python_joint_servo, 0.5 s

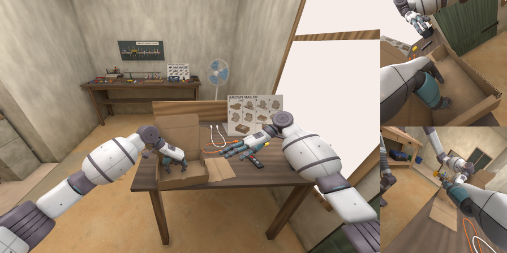R joints 69 37 -22 80 98 -102 -73, 723 -271 913, -4 24 -97, -17 96 24, 34, tips 72 128 91, 38 177 119, 6 189 126. L joints 75 35 -49 94 81 -75 -42, 719 74 843, 0 0 -100, -10 100 0, 31, tips 21 -22 153, 22 -93 154, 9 -54 88. Torso joints 436. Base. Head 0 31. Camera 223 0 1414, 85 0 -52, 0 -100 0
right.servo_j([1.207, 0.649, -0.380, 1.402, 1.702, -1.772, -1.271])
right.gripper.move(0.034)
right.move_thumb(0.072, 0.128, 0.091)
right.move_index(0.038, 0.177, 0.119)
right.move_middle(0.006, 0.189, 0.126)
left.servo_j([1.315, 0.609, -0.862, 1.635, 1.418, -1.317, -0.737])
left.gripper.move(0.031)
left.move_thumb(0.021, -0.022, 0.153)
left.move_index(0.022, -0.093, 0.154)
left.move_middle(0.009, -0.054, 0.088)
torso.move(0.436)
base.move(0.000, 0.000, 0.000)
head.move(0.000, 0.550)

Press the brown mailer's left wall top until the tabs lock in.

right.servo_j([1.214, 0.644, -0.383, 1.390, 1.699, -1.774, -1.275])
right.gripper.move(0.036)
right.move_thumb(0.085, 0.116, 0.099)
right.move_index(0.034, 0.170, 0.127)
right.move_middle(0.006, 0.178, 0.135)
left.servo_j([1.304, 0.606, -0.868, 1.620, 1.414, -1.307, -0.754])
left.gripper.move(0.016)
left.move_thumb(0.021, -0.026, 0.153)
left.move_index(0.022, -0.092, 0.154)
left.move_middle(0.009, -0.054, 0.087)
